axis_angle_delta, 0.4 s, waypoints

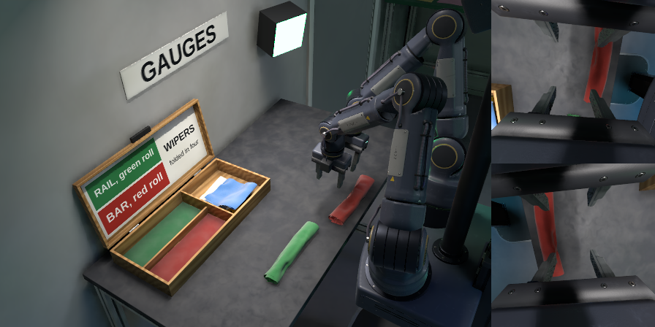R 366 -188 115, 9 13 -99, 100 -3 8, 62. L 368 -93 114, 8 -12 -99, -100 2 -8, 62. Base. Camera -95 942 1068, 48 -63 -62, -82 -56 -7

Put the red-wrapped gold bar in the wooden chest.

right position: -6.0 -1.4 -4.3; rotation: 0.01 1.00 0.00 4.9; gripper: 6.5
left position: -6.0 -1.5 -4.2; rotation: -0.03 1.00 -0.05 4.5; gripper: 6.6
base: 0.0 0.0 0.0
